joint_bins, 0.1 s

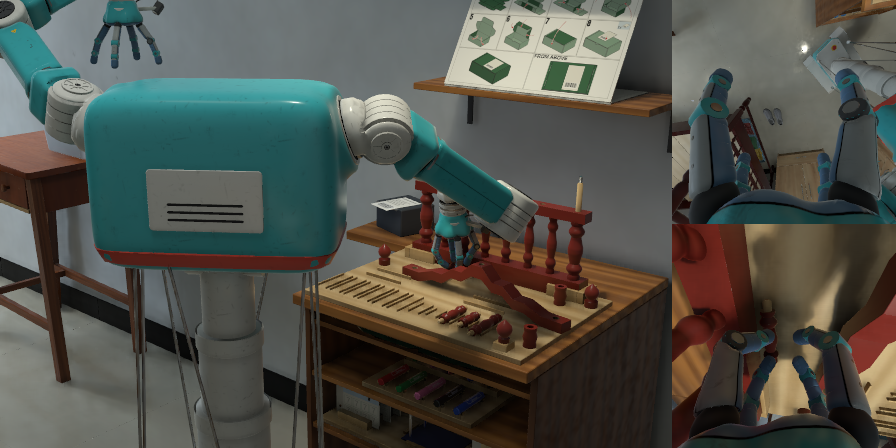R joints 23 50 -25 93 47 -89 -76, 460 -423 48, 13 -9 -99, -17 98 -11, 33, tips 0 -23 124, 22 0 123, 0 23 123, -23 0 123. L joints 104 70 -65 87 -67 115 -44, 439 312 505, 0 0 -100, 0 -100 0, 126, tips 0 73 123, 73 0 123, 0 -73 123, -73 0 123. Torso joints 499. Base. Camera -1501 -368 746, 95 11 -30, 11 -99 -1

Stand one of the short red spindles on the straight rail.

127 128 127 130 124 130 130 66 128 128 128 128 128 128 128 128 128 128 128 128 128 128 128 128 128 128 128 255 128 128 128 128 128 128 128 128 128 128 128 128 128 128 128 128
